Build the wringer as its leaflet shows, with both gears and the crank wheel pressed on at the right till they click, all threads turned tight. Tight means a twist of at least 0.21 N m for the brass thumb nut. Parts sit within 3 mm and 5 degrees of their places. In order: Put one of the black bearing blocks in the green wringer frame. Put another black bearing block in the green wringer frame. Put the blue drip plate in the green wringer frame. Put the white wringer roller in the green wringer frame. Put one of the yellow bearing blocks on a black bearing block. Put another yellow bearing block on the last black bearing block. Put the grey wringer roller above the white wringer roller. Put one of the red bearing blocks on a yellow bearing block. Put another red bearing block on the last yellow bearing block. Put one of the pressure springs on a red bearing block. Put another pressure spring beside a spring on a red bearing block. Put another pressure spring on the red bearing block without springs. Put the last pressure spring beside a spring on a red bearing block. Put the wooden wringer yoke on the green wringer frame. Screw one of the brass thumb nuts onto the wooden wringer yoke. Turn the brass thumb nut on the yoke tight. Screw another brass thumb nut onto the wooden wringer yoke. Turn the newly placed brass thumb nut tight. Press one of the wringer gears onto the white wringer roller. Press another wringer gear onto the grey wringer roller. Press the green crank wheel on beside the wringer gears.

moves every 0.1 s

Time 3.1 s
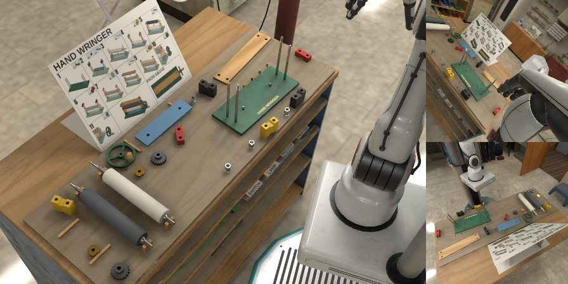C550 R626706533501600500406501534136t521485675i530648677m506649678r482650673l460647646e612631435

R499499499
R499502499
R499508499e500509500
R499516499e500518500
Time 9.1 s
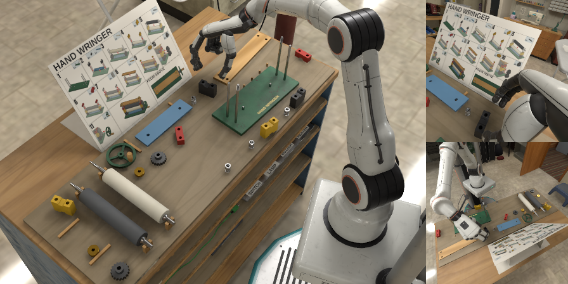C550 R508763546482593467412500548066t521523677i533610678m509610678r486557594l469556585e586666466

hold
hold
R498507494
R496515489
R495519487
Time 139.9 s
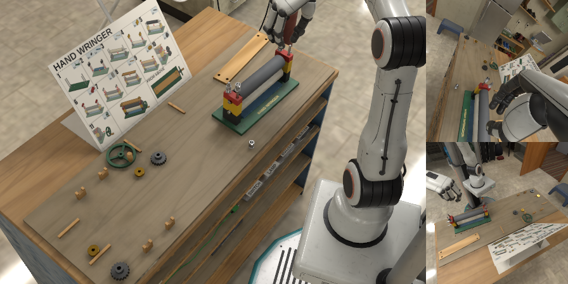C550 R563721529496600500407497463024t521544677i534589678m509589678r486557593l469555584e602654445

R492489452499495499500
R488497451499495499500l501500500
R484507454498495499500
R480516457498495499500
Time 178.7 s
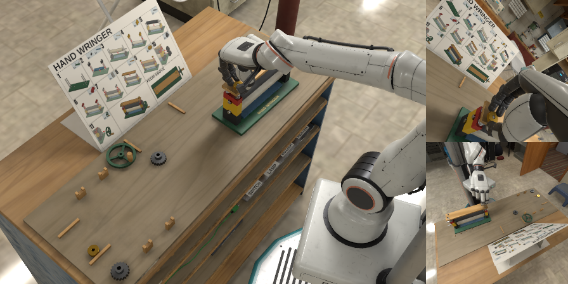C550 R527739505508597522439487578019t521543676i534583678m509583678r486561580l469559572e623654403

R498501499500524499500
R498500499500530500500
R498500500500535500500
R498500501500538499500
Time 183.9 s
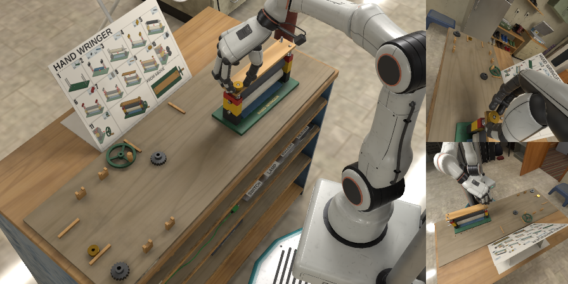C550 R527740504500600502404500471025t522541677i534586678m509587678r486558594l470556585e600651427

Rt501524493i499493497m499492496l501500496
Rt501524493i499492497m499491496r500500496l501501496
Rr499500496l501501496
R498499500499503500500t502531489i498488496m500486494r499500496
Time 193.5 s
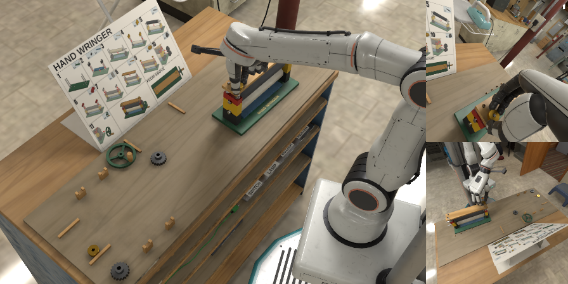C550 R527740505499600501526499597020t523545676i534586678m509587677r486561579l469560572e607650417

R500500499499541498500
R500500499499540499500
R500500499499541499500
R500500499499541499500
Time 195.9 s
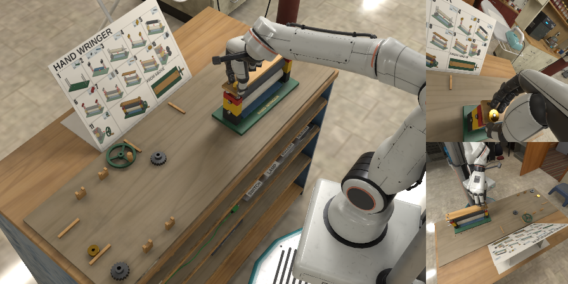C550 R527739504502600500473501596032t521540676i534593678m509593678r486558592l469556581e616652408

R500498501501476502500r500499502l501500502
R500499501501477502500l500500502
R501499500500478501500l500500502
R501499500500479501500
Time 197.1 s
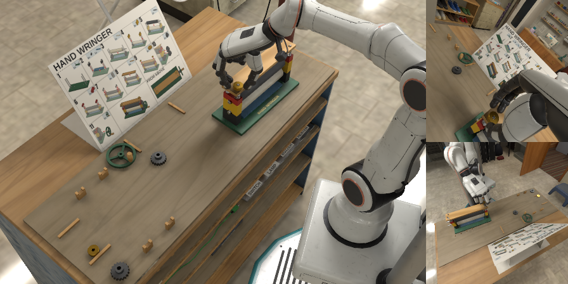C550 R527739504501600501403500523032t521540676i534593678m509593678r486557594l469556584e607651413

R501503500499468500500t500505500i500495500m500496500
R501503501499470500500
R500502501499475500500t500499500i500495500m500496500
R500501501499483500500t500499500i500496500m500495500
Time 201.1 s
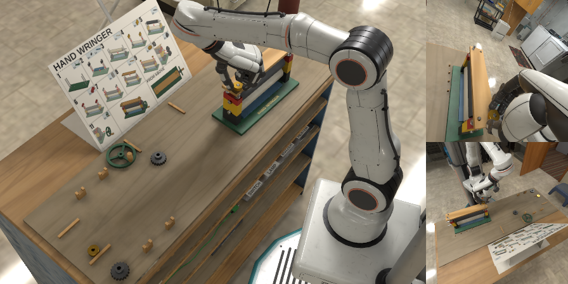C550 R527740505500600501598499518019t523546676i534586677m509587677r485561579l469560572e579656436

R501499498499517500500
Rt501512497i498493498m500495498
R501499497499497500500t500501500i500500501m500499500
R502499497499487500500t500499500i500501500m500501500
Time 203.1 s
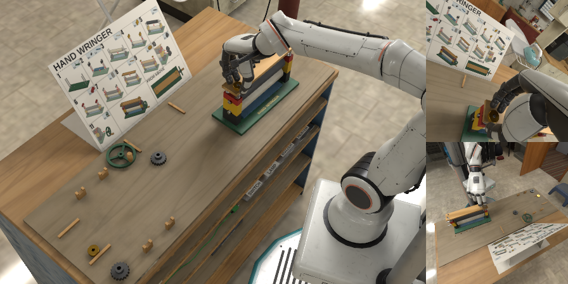C550 R527739504502600500448501586032t521540676i534593678m509593678r486558593l469557583e617652405

R501499500501479501500l501499501
R501500500500479501500l501499501
R500500501500479501500
R500500501500478501500
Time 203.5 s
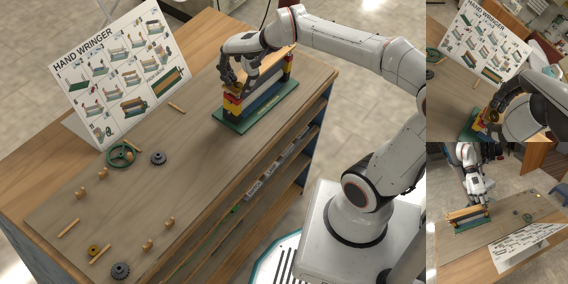C550 R527739504501600500424501565032t521540676i534593678m509593678r486557593l470556584e614652405

R501499500500477501500
R501500500500476501500
R500500501500475501500
R500501501500472501500
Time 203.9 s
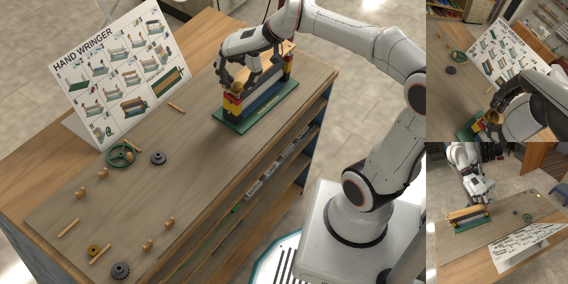C550 R527739504501600501406501533032t521540676i534593678m509593678r486557593l470555584e609651410

R501502501500469501500
R501503501500468500500t500504500i500496500m500495500
R500503500499470500500
R500503500499475500500t500500501
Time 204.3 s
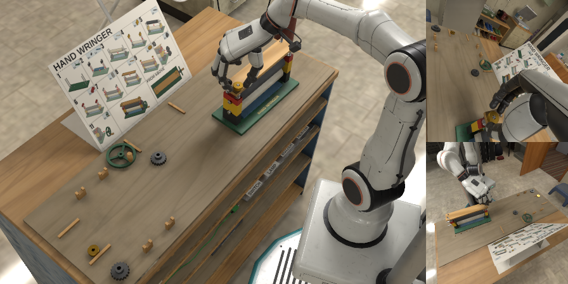C550 R527739504500600501400500492029t522541676i534591678m509591678r486557593l470555584e602651423

R500502501499483500500t500499500i500496500m500496500
R500501500499491499500t500502499i500501500m501500500
R501501499500496499500t500511497i499497499m500497498r500500499l500500499
R501500499500499500500t502524493i499491497m499491496r500500496l500501497
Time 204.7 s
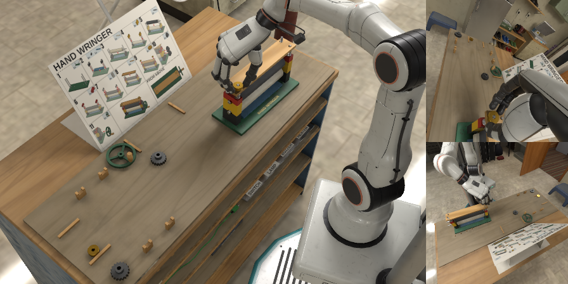C550 R527740505500600500404501470026t522540677i534588678m509587678r486557593l470555584e599651428

Rt503535488i498484495m499485494l501501496
Rt504536487i498486495m499485494r500500496l501501496
R499499499500503500500r500500496l501501497
R499499499500508500500r500500496l500501497
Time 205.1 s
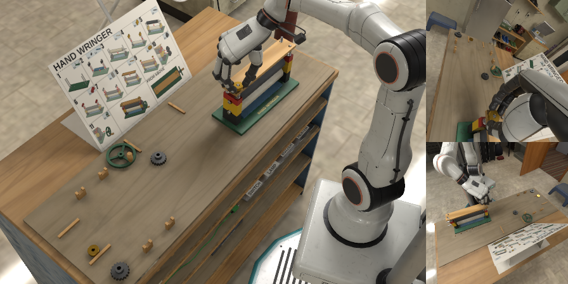C550 R528740505500600500404500472019t522545676i533585677m509585677r486557588l470557579e600651428

R499499499500515500500t503532488i498488496r499501496l500501497
R499499499501523500500t503530489i498489496m500488494r499501496l500501497
R499499499501528500500t502528490i498490497m500489495r500501496l500501497
R500499499501531501500t502527491i498491497r500501496l500501497
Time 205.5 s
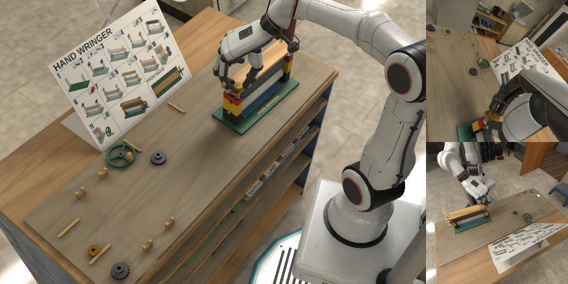C550 R528740505501600499400501503019t522544676i533585677m509585676r486558583l469558575e604650419

R500499499501532501500t502526492m499489496l500501497
R500499498502529500500t502525492m499490496r499502498
R500500499502526500500t502524492i499491497r499502498
R500500499501525500500
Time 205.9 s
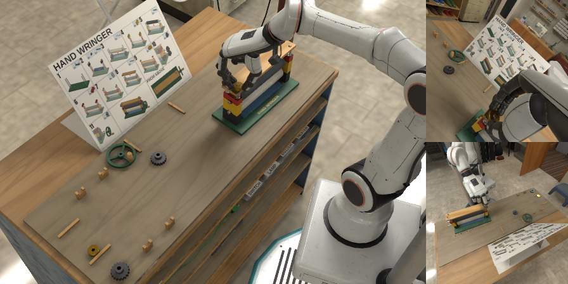C550 R528740505501600499409501541019t521545676i533585677m508586677r486560580l469559573e610651408

R500500499501523500500t503523493r500501499
R500500499501522500500
R500500499501521499500t503524492m500489495
R500500499501521499500
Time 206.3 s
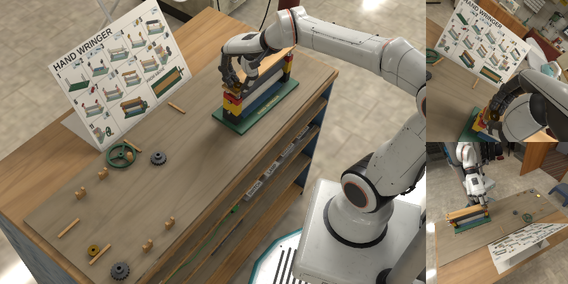C550 R528740505500600499429501570019t521545676i534585677m508586677r486561580l469559572e615652405

R500500498501521500500
R500500498501521500500
R500500499501522499500
R500500499500522499500t503525492i498489497m499487495
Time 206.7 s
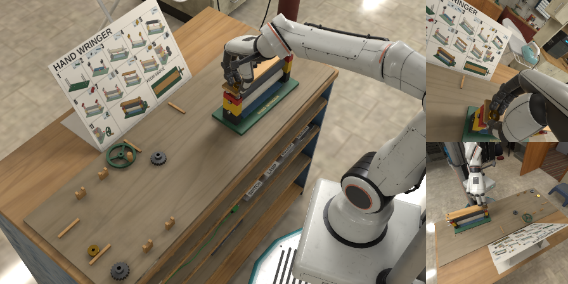C550 R528740505500600500455500589019t521546676i534586677m509587677r486561580l469559572e617652406

R500500499500526499500
R500500499500531499500i498488496
R500500499500534499500t502524492
R500500499500537499500t502523493m500487495
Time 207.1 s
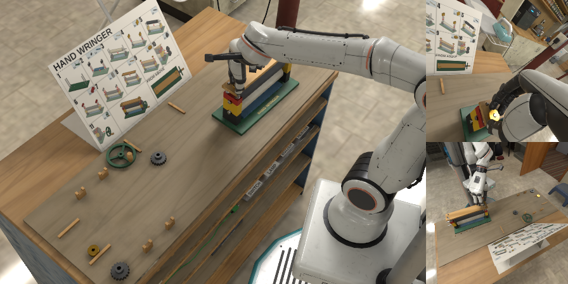C550 R527740505499600500496500600019t522546676i534587677m508587677r486561580l469559572e613651412

R500500499500540498500t502522493i497489496m500488495
R500500499499541498500
R500500499499540499500t501521493
R500500499499540499500m500489495
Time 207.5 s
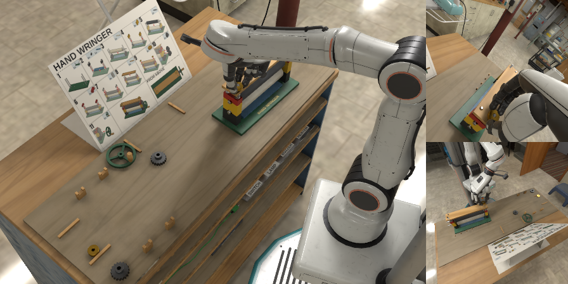C550 R527740505499600501561499579019t523546676i533587677m508586677r486561580l469559572e597651423

R500500499499540499500t500520493
R501500499499541499500
R501500498498538499500
R500500498498532500500t500522493
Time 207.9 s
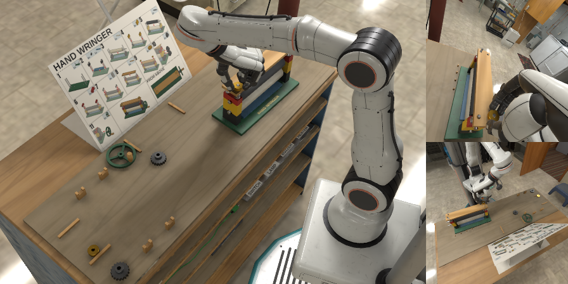C550 R527740505500600501595499530020t523545676i533587677m509586677r486561580l469559572e582655433

R500500498499526500500t500523492m499488495
R501500498499518500500
Rt500512497i499494498m500494498
R501500498499497500500t500500501i500500501m501500500
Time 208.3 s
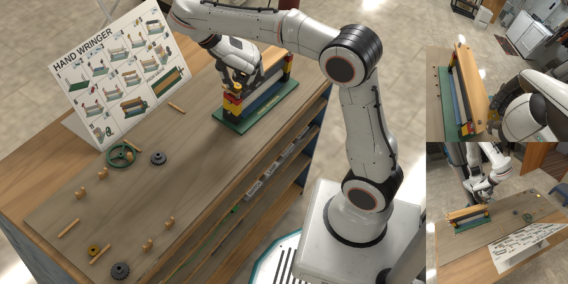C550 R527740505500600501600500502020t523546676i533587677m508586677r486561580l469559572e576657439

R501499497499487500500t500499500i500501500m500501500
R501498498500477500500t499499500i500502500m500502500
R501497499500469500500t499498499i500501499m500502500
R501496499500462500500i500501500m500503500
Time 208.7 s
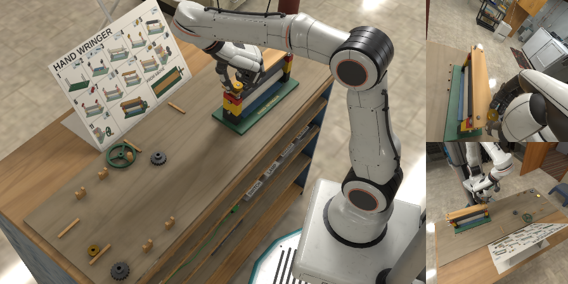C550 R527740504501600500595499532025t523543676i533591678m509588677r486561580l469559572e581655433

R501496500500459501500t500498500
R501497499501458501500t500499500i499501500
R501498499501458501500
R501498499501457501500
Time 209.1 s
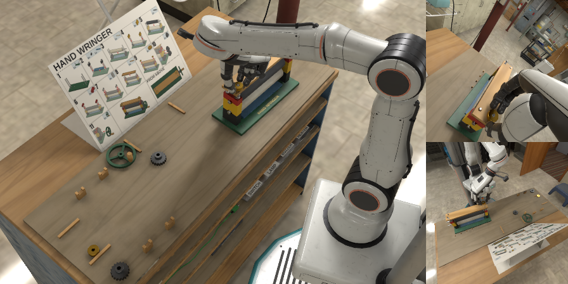C550 R527739504501600499558500582028t522542676i533592678m509590677r486561580l469559572e597651423

R501498500501458501500i500499500
R501499499501458501500t500499500i501500500m500502500r501498503l499499502
R501499499501460502500t499499500r501496505l501496504
R501499500501463502500i501501500r501498508l501497507
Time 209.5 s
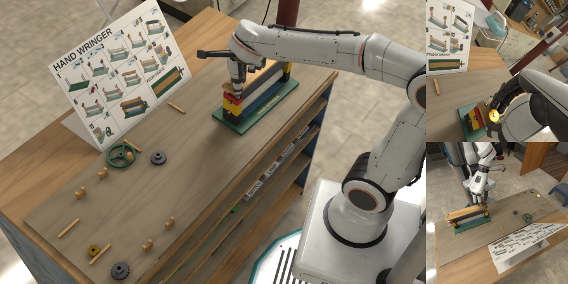C550 R527739504502600499499501600029t522541676i533591678m509592677r487558582l468558574e613651412

R501498500501467502500r499499506l501499505
R501498500501472502500t500499501m500501501r499500504l501500504
R501499500501475502500r499500503l501500502
R500499500501477501500i500501500r500500503l500500502
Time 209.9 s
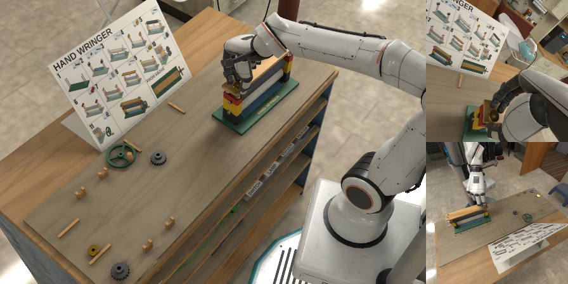C550 R527739504502600499456501590031t522540677i534592678m509593678r486557589l470556580e617652406

R500499500501478501500r500500503l500500502
R501499501501478502500r500500503l500500502
R501499501501479502500r500500503l501500502
R501499501501479501500l501500502
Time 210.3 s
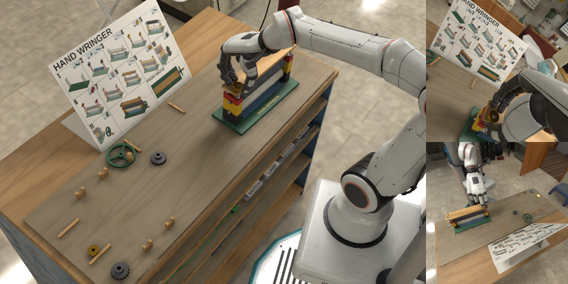C550 R527739504501600500429501571032t522540677i534593678m509593678r486557593l469556583e615652405

R501500501500478501500
R500500501500477501500l500499501
R500500501500477501500
R501500501500476501500
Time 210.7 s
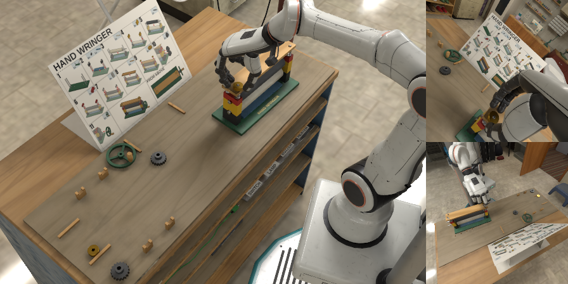C550 R527739504501600501409500542032t522540677i534593678m509593678r486557594l470555584e610651408

R501501501500472500500
R500502500500469500500
R500503500499468500500t500506500i500496500m500495500
R501503501499470500500
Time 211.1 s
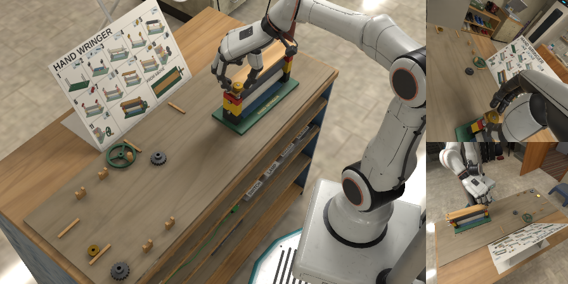C550 R527740504500600501400500498031t522540677i534593678m509592678r486557594l469555584e604650419

R500503501499475500500t500501500i500496501m500494500
R500502501499483500500t499500499i500496500m500496500
R500501500499491499500t499506498i500500499m500499499
Rt499515496i499497498m500497498r500500497l501501498
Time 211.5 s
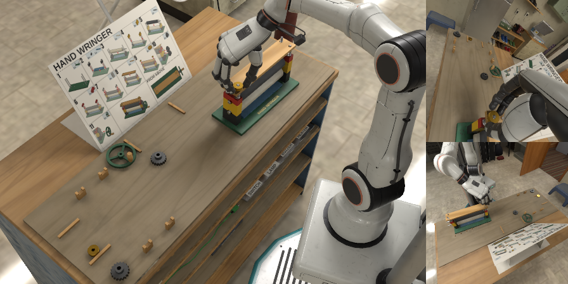C550 R527740505500600501404500471025t523541677i534587678m509587678r486557594l469555584e600651428

R500500500500499500500t500523494i499494498m500493496r500500496l501501496
Rt502533490i498488497m499487495r500500496
Rt502536487i498487496m499485493r500500496l501501496
R499499499500503500500t502534488m499485494r500500496l501501497
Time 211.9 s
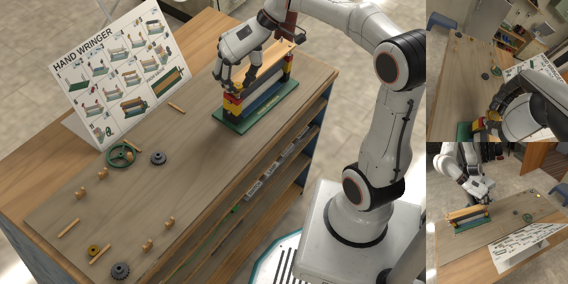C550 R528740505500600500405500470020t523545677i533585677m508586677r486557589l470556580e599651429

R499499499500508500500t501530489i498490496m500487494r500500496l501501497
R499499499500515500500t500527491i499491497m500489495r500501496l500501497
R499500499501522500500t500525492i499493498m500490496r500501496l500501497
R499500499501528500500t500524493r500501496l500501497
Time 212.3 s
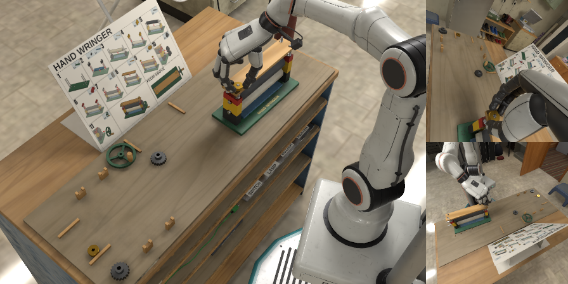C550 R528740505501600499400501491020t522545677i534585677m508586677r486558584l470558576e602651423

R499499499501532500500t501522493i499494498m500491496r499501496l500501497
R499500500502532500500t501521493i499495498
R500500500502529501500t502520494m500492497r499502498l500501498
R500500499502525501500
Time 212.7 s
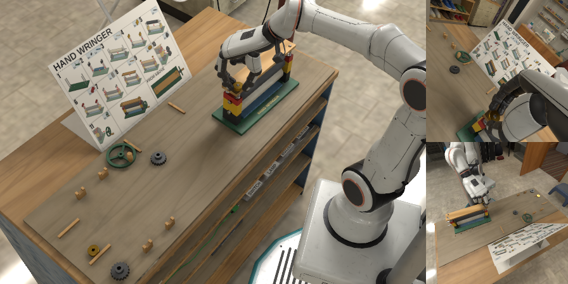C550 R527740505501600499407501537020t522544677i534585677m509587677r486559581l469559573e609651410

R500500499501524500500t502521494m500491497r500502499
R500500499501523499500
R500500499502522499500
R500500499502521500500
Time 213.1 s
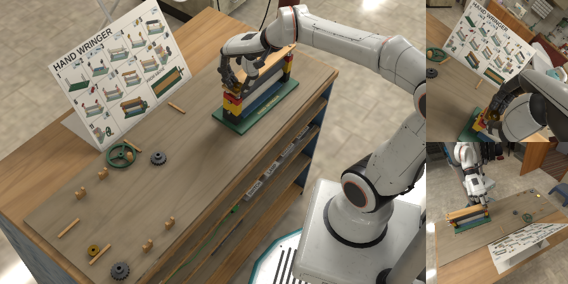C550 R527740504501600499426501567020t522545677i534586677m509588678r486560580l469560572e614652405

R500500499501520500500
R500500499501521500500
R500500500501522499500
R500500499500522499500t503519495i498493498
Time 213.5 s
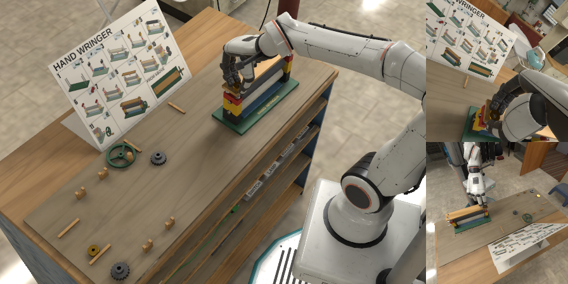C550 R527740504500600500452500587020t522546676i534587677m509588678r486561580l469560572e617653405

R500500499500522499500
R500500499501526499500
R500500500501530499500t502517495
R500500500500534499500t501516495
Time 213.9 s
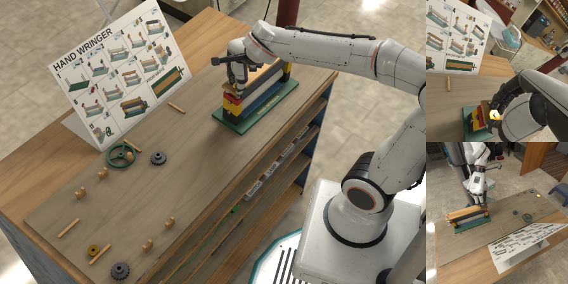C550 R527740504500600500490500599020t523546677i533587677m509588678r486561580l469560572e615652410

R500500499500538499500t501515495
R500500499500540499500i499493498m499491496
R501500499500540499500t500514496
R501500499499540499500t500516495i499492497m500490496
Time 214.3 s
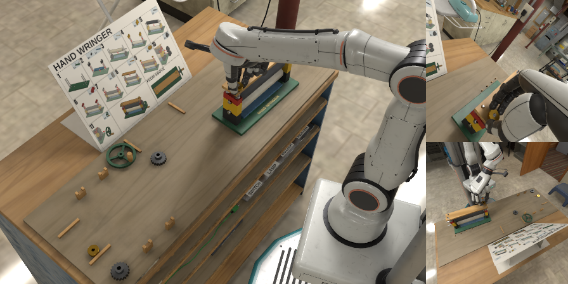C550 R527740505499600501548499588020t524546677i534588677m508588678r486561580l469560572e602650420

R501500499499541499500t500518495i498491497
R501500499498541499500
R501500499498540499500t500519494i498490497
R501500499499537499500m499490496
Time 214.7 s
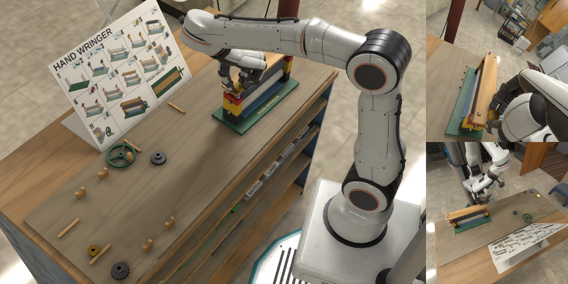C550 R527740505499600501590500543020t524546677i534587677m509587678r486561580l469560572e585653431

R501500499499532499500i498491497
R501500498499526499500t500518494
R501500498499518500500
Rt500509498i499495499m500496499
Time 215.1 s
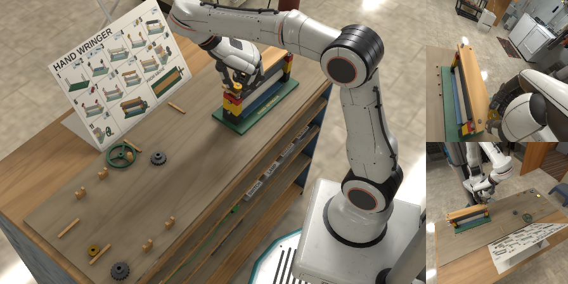C550 R527740505501600501600499504020t524546677i534587677m508587677r486561580l469560572e576657438

R501500498499497500500t500500501i501500500m501500500
R501499498499487500500t500499500i500501500m500501500
R501498498499477500500t500499500i500502500m500502500
R502497498500469500500t499498500i499502500m500502500
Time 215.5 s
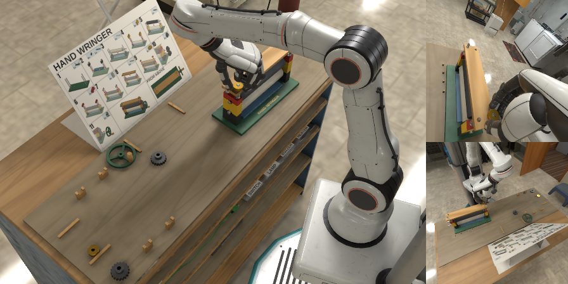C550 R527740505501600500598499520024t525544677i534590678m508589678r486561580l469560572e579656436

R502496499500462500500t499498500i500502500m500503500
R501496500500459500500t499497500i500503500m500503500
R501497499501458501500i500502500
R501498499501458501500t499498500r500498503l500499502
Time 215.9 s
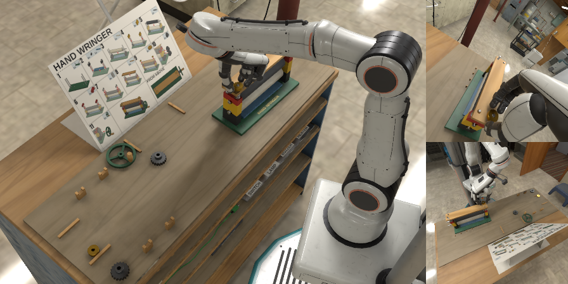C550 R527739505501600499570500571030t524541677i534593678m509592678r486561580l469560572e593651425

R501498499501458501500t498499499i500499500m500501500r500499505l501497508
R501499500501457501500r500499505l500498505
R501499499501458501500i500500501r500498509l501496505
R501499499501460502500i500501500r500498507l501498504
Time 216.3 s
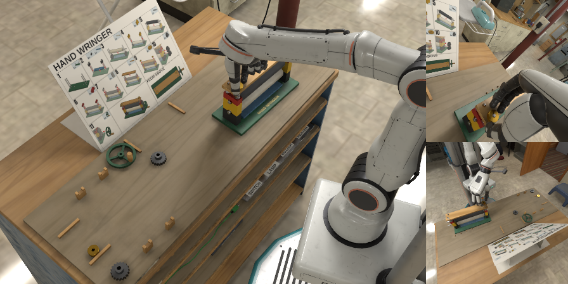C550 R527739505502600499514501599031t522540676i534592678m509593678r486558586l469556578e610651415

R501498499501463502500r500499507
R501498499501466502500t499500500r500500503
R501499500501471502500r500500502l501500502
R501499500501475502500l500500502
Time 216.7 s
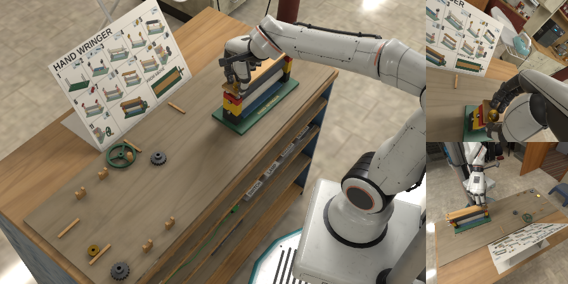C550 R527739504502600499464501593032t522540676i534593678m509593678r486557593l470555582e617652407

R500499500501477501500
R500499501501478501500l500501502
R501499501501478502500
R501499500501479502500
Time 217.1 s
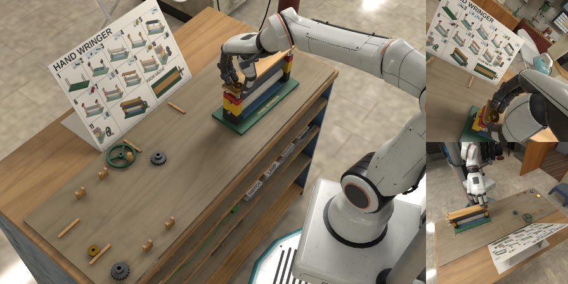C550 R527739504501600500435501576032t521540676i534593678m509593678r486557593l470555585e616652405

R501499500501479501500
R501500501500478501500
R500500501500477501500
R500499501500477501500
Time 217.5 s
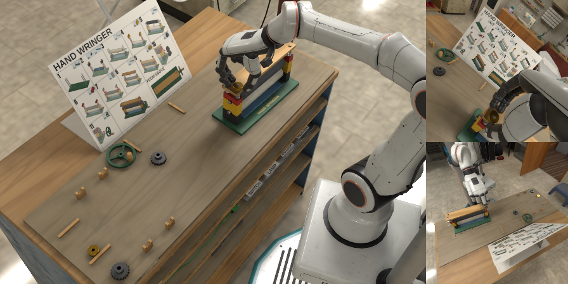C550 R527739504501600500414501550032t521540676i534593678m509593678r486557593l470556585e612652407

R501499501500476501500
R501501501500472500500
R500503500500468500500
R500503500499468500500t500504500i500496500m500495500
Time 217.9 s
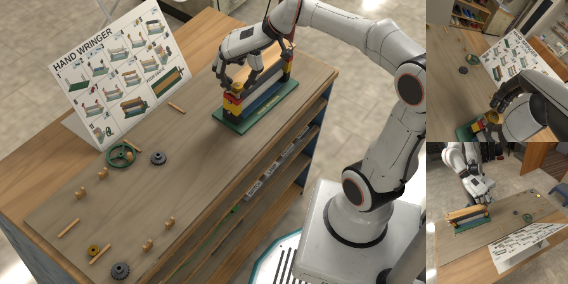C550 R527740504501600501401501510032t521540676i534593678m509593678r486557593l470556585e605650416

R500503501499470500500
R500503501499475500500t500499500m500495500
R501502501499483500500i499496500m500496500
R500501500500491500500t499501500i500499501m501500500
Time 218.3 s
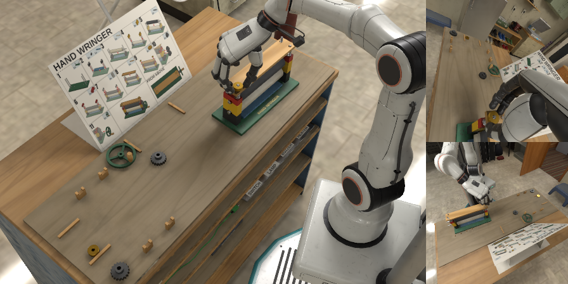C550 R527740505500600501404500473027t522540677i534589678m508587678r486557593l470556585e600651427

R500500499500496500500t500510498i499498499m500497498r500500499l501500499
Rt502523494i499492497m500491496r500500496l501500496
R501500500t503535488i498486495m499485494
Rt504536487i498487496m499485494r500500496l501501496
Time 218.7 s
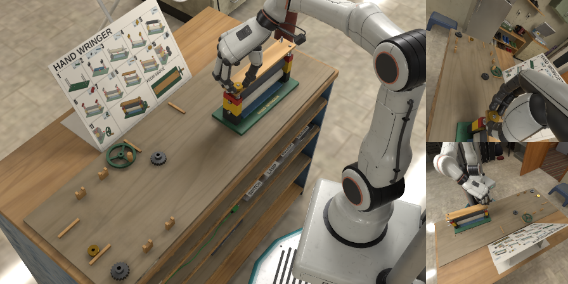C550 R527741505500600501405500470020t522544676i533585677m509585677r486557590l470556582e599651429

R499499499500503500500t503535487i498487495m499485493r500500496l501501496
R499499499500508499500t503533488i498487496r500500496
R499499499500515500500t503531489i498488496m499487494r500501496l500501497
R500499499500523500500t503529490i498490497m500488495r499501496l500501497
